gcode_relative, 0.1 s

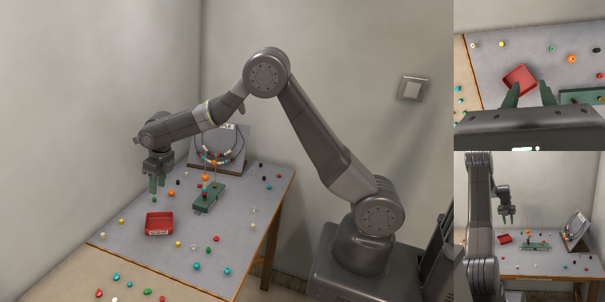R 697 39 135, 11 0 -99, 1 -100 1, 38. Base. Camera 162 775 748, 33 -82 -47, -91 -40 5

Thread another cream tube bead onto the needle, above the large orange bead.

G91 G1 X10.4 Y18.7 Z-6.6 A0.0 B-1.4 C0.0 S37.6
